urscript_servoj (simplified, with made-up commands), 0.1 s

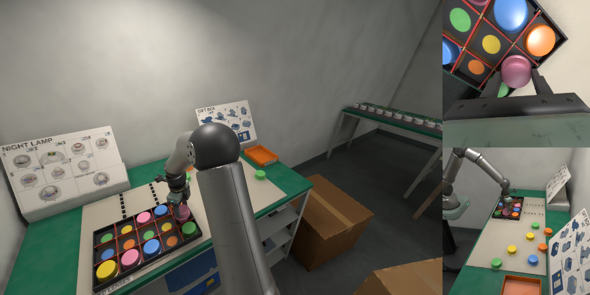R joints 11 31 10 104 -7 46 -41, 549 -24 83, 0 0 -100, 70 -71 0, 58. Torso joints 474. Base. Camera 9 103 708, 73 -45 -52, -52 -85 0
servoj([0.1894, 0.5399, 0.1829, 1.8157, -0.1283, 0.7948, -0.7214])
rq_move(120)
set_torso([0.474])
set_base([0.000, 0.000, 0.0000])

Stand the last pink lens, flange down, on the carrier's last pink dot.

servoj([0.1855, 0.5629, 0.1781, 1.8235, -0.1341, 0.7642, -0.7170])
rq_move(139)
